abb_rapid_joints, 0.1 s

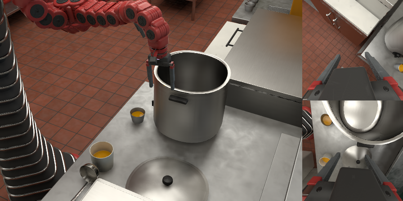R joints -15 33 35 6 -11 -36 -109, 548 -537 335, 6 -13 -99, 77 -63 13, 80. L joints 1 13 -30 27 -60 -38 -15, 642 42 263, 41 -10 -90, -2 -99 10, 80. Torso joints 884. Camera 112 -1667 1227, 26 74 -63, 95 -32 1
T_ROB_R: MoveAbsJ [-15.3,33.2,34.7,5.5,-10.8,-35.7,-108.7], vmax, fine, tool0;
T_ROB_R: g_MoveTo 79.6;
T_ROB_L: MoveAbsJ [1.1,13.0,-30.4,27.3,-60.0,-38.2,-15.1], vmax, fine, tool0;
T_ROB_L: g_MoveTo 80.0;
Set_torso [884.2];

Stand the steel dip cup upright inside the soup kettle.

T_ROB_R: MoveAbsJ [-15.6,30.4,36.9,6.5,-1.7,-35.1,-108.5], vmax, fine, tool0;
T_ROB_L: MoveAbsJ [1.2,12.8,-30.6,27.3,-60.1,-38.0,-15.2], vmax, fine, tool0;
Set_torso [886.3];
